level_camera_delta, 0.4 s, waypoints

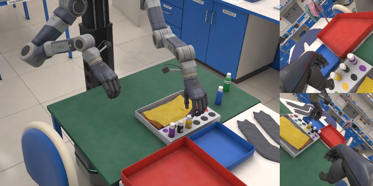R -119 780 1119, 8 99 -7, 73 -10 -67, 43, tips 15 18 124, 21 76 126, 4 75 126, -13 76 122, -27 78 109. L 216 826 1053, -1 100 -1, -38 1 92, 42, tips 15 -18 125, 21 -75 125, 4 -75 125, -13 -76 121, -27 -78 109. Base. Camera 958, 0 57 82, 100 0 0

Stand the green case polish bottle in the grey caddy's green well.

R500500500500500500501t500500500i500500500m500499500r500500500l500500500 L514491519500498500514t500507500i500493500m500493500r500493500l500494500 B500500500
